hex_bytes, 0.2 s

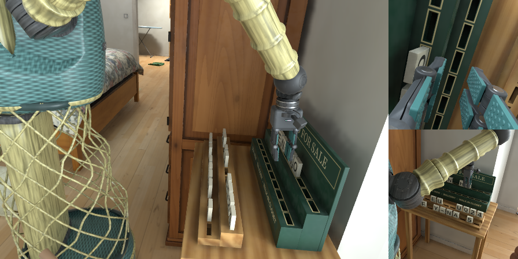R 296 383 733, 9 100 -1, -99 9 6, 30. Base. Camera 581, 2 40 92, 100 -6 0

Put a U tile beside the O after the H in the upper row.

822A4A8897857F9801BBE800800800
